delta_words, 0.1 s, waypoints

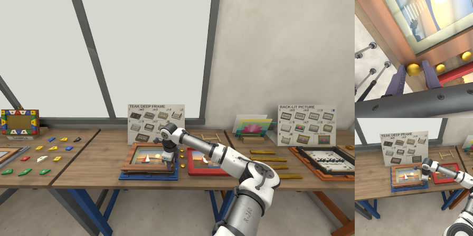R -36 561 451, 0 100 0, 28 0 96, 35. Base. Camera 631, 0 51 86, 100 0 0

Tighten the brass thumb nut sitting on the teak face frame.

R right 0 ccw 31 B500501500
